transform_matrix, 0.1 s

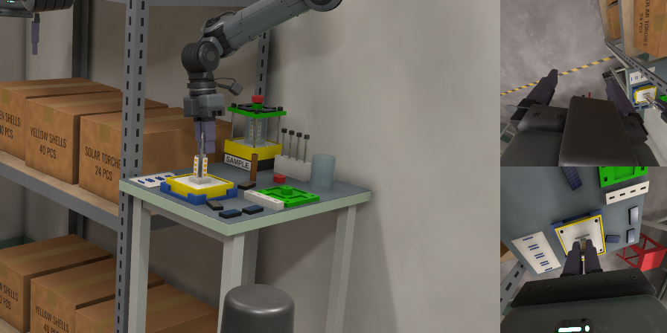R 218 -158 885, -18 -9 -98, -87 -44 20, 11. L 392 280 1073, 0 0 -100, 0 -100 0, 94. Base. Camera -1610 219 1339, 93 -25 -25, -24 -97 8
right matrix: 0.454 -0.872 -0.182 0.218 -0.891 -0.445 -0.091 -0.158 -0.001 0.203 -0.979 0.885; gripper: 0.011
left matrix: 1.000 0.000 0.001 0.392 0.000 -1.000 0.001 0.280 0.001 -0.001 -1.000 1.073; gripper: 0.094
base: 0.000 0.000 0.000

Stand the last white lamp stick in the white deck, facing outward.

right matrix: 0.509 -0.842 -0.177 0.218 -0.860 -0.498 -0.107 -0.157 0.002 0.207 -0.978 0.884; gripper: 0.007
left matrix: 1.000 0.000 0.000 0.392 0.000 -1.000 0.000 0.279 0.000 0.000 -1.000 1.072
